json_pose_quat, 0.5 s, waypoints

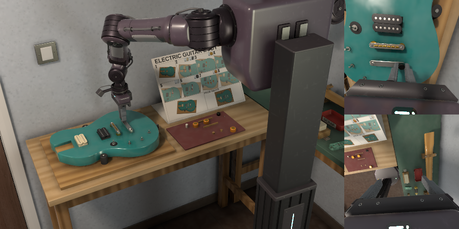R 378 -346 408, 0 0 -100, 0 -100 0, 110. L 522 384 97, 0 0 -100, 100 7 0, 17. Base. Camera -990 733 1045, 80 -30 -52, -37 -93 -3
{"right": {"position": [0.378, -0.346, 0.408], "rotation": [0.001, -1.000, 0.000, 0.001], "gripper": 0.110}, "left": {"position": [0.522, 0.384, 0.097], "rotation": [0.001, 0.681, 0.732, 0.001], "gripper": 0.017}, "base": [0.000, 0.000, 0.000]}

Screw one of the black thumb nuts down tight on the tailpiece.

{"right": {"rotation": [0.000, -1.000, 0.000, 0.000]}, "left": {"rotation": [0.000, 0.679, 0.734, 0.000], "gripper": 0.032}}
